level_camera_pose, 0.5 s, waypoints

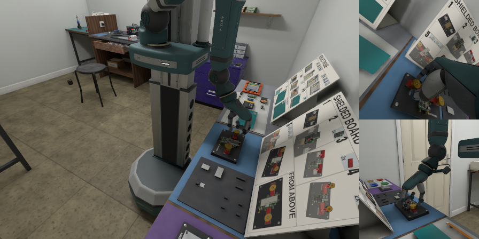R 251 436 543, 0 100 -2, 78 -1 -62, 21, tips 15 22 124, 16 72 125, 6 44 74. Base. Camera 483, 2 58 81, 100 -4 0
R563609386500600498578499438021t500500500i500500500m500500500 B500500500

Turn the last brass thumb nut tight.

R563610386492596473595499470021m500500499
